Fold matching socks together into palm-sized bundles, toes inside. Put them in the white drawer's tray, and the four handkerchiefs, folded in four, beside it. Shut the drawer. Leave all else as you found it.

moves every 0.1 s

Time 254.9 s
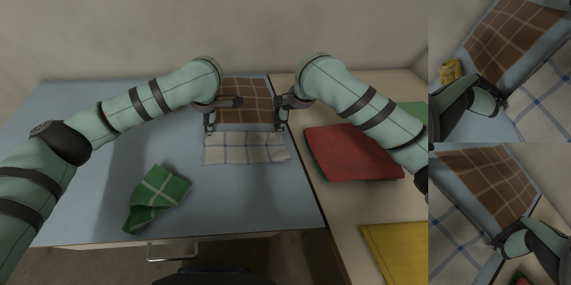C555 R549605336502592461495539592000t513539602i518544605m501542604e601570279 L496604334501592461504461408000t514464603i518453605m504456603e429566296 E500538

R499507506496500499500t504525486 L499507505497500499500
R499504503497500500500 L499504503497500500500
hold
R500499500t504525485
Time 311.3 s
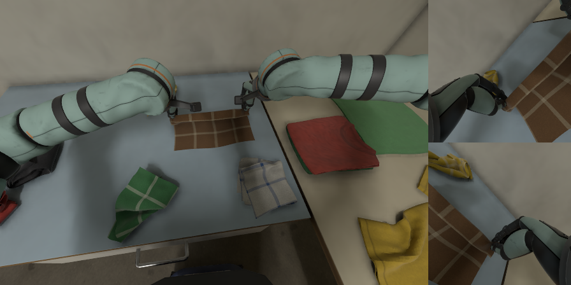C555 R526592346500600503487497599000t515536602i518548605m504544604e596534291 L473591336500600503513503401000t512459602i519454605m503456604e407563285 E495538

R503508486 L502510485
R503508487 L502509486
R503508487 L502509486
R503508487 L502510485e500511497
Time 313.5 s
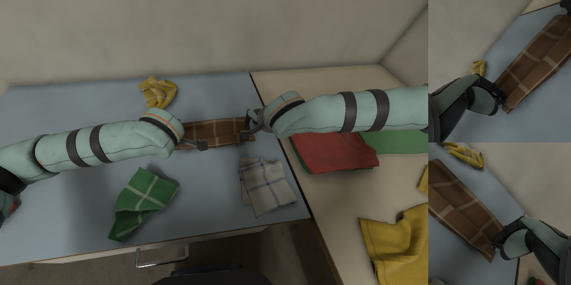C555 R529604333500600503487497599000t515536602i518548605m504544604e602539288 L476604323500600503513503401000t512459602i519454605m503456604e407571282 E495538

R500506502 L499506501
R501506503 L499505502
R501505503 L499504503
R500503502
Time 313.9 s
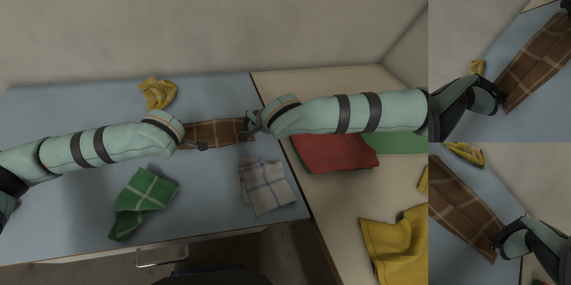C555 R529606335500600503487497599000t515536602i518548605m504544604e601541289 L476606324500600503513503401000t512459602i519454605m503456604e407573281 E495538

L499501499
hold
R501500499 L499500499
Lt505476486i497520490
R501500500t501519491i498483492m500495497 L499500500t504483491i497516493m501505498
R500500501t499505498i499494497m500501499 Lt502498499i498506498m501500500
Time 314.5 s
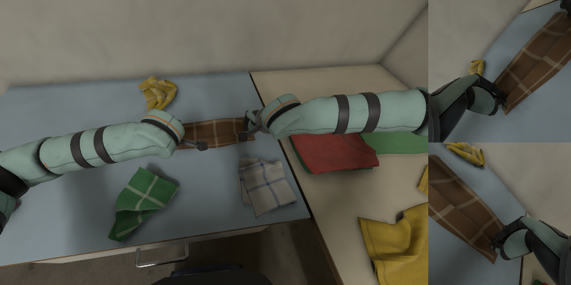C555 R529607335499600503487497599000t515536603i519548605m504544604e601541289 L476607325500600503513503401000t512460602i519453605m503456604e407573281 E495538

R500500501t498493502i499502500m499506501 L499500501t501511502i498497500m500495501
Rt497492502 Li497498500m500496501
R500499501t497487502i499506500m499508501 L500500501t500515502i498494500m500492501
Rt498493501i500503500m500503501 L500499501i499497500m500497501
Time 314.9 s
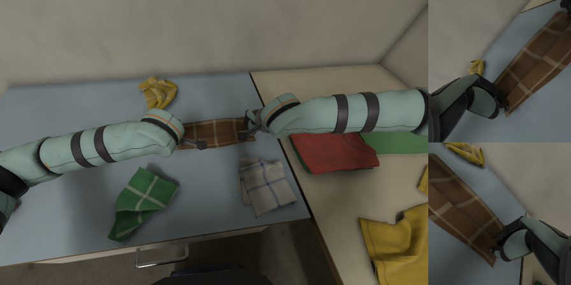C555 R529607336500600503487497599008t513530604i518550605m503550605e601542289 L476607325500600503513503401005t513468604i517451605m503451605e407573281 E495538

R499499500t499490500i500506500m500506500 Lt500514501i500494500m500494500
R500499500t500494500i500502500m500502500 L500499500i500497500m500498500
R500499501t500490500i500506500m500506500 L500499501t501512500i501495500m500495500
Rt500494500i500502500m500502500 L500499501m500497500
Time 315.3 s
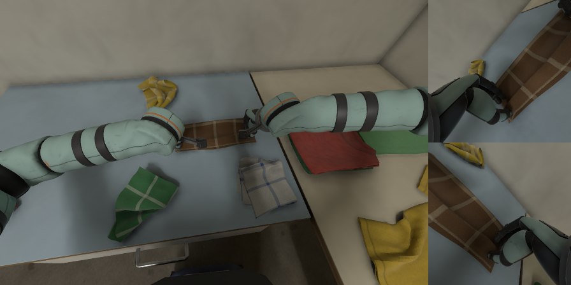C555 R529607336500600503487497599021t512522604i518555605m503555605e601542289 L476607326500600503513503401021t513480604i517446605m503446605e407573282 E495538

R499499500t500490499i500506500m500506500 Lt501509500i500495500m500495500
R499499501t500494500i500503500m500503500 L499499500t500507500i500496500m500496500
Rt501490499i500507500m500506500 L499499501t500507500i500495500m500495500
R500498500t501493500 Lt500504500
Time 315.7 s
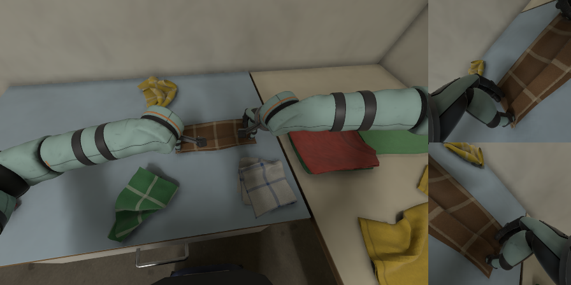C555 R529607337500600502487498599034t512514604i518560605m503560605e600542290 L475607327500600503513503401034t513488604i518441605m503441605e407573281 E495538

R500498500 L500499500
Ri500501500 Lt500501501i500501500m500501500
Rt500504501i500497500m500498500 Lt500493500i500505499m500503499
Rt500511500i500493499m500496499 Lt500487499i500508499m500505499
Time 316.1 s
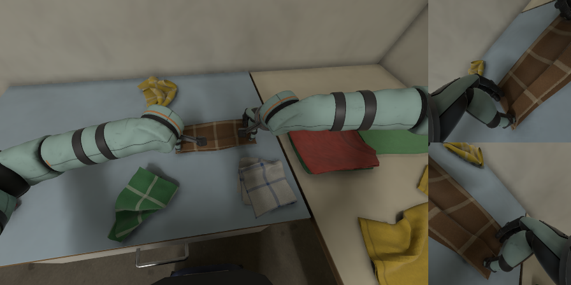C555 R529607337500600503487497599041t513509604i518563605m503563605e600542290 L475607327500600503513503401036t513489604i518440605m503440605e407572282 E495538

Rt501517499i500490499m500495499 Lt501483498i500509498m500505499
R500495499t500503500i500503500m500503500 L500496499t500499501i500495501m500496501
R500491499t499497501i500507501 L500491499t500505501i500491501m500494501
R499485499t499493501e499490500 L500485499t499509501m500493501
